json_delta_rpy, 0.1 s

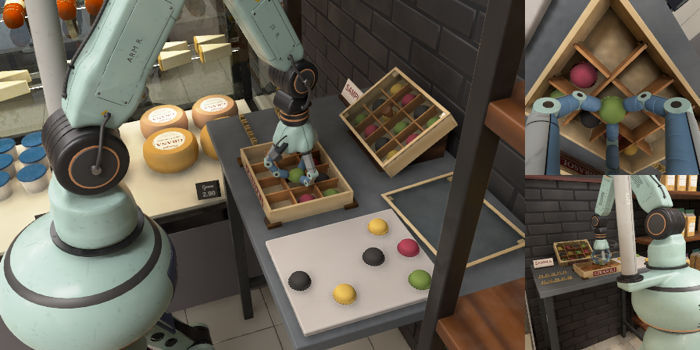R 374 101 25, 0 0 -100, -27 96 0, 34, tips 0 -26 132, 21 12 133, -21 12 132. Base. Camera 106 -757 732, 17 77 -61, 96 -27 -7

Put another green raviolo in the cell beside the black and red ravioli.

{"arm": {"position": {"x": -0.1, "y": 0.1, "z": -1.6}, "grip": 0.13, "thumb": {"thumb_x": 0.0, "thumb_y": -2.0, "thumb_z": 0.7}, "index": {"index_x": 2.5, "index_y": 1.4, "index_z": 1.7}, "middle": {"middle_x": -3.5, "middle_y": 0.6, "middle_z": 1.9}}}
